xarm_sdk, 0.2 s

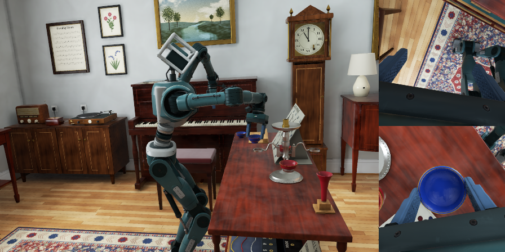R 449 -213 154, -22 -25 -94, -75 66 0, 72. L 299 379 244, 0 -1 -100, -6 -100 1, 110. Base. Camera 50 -1879 592, 3 98 -21, 100 -4 -6
right.set_servo_cartesian([449.2, -213.2, 153.8, 179.7, -19.5, -131.3])
right.set_gripper_position(560)
left.set_servo_cartesian([299.0, 379.4, 243.8, 179.3, 0.2, -3.3])
left.set_gripper_position(850)
base.move(0.0, 0.0, 0.0)

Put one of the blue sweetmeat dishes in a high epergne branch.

right.set_servo_cartesian([434.0, -272.5, 172.7, 179.4, -20.0, -106.7])
right.set_gripper_position(517)
left.set_servo_cartesian([298.8, 379.4, 243.9, 179.4, 0.2, -3.3])
base.move(0.0, 0.1, 0.0)
